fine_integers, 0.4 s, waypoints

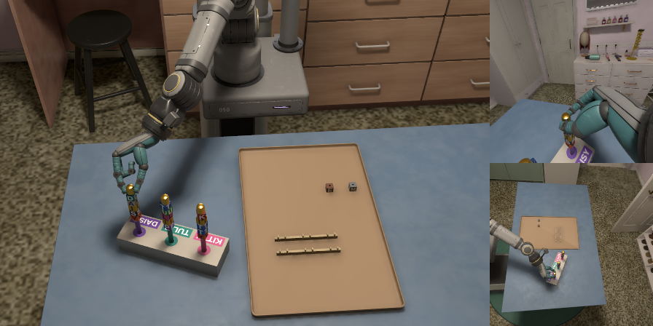R 605 -246 1018, 74 -3 -68, -9 -99 -6, 4, tips 12 27 104, 13 49 106, 6 37 53. Base. Camera 1371 -81 1852, -70 5 -71, 8 100 0
60517,-24559,101848,-28535,1716,-12580,379,1233,2699,10447,1313,4936,10568,551,3741,5325,0,0,0

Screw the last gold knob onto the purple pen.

60514,-24537,101515,-28532,1713,-12596,0,1395,3551,10175,1437,4077,10335,588,3735,5344,-1,-3,0
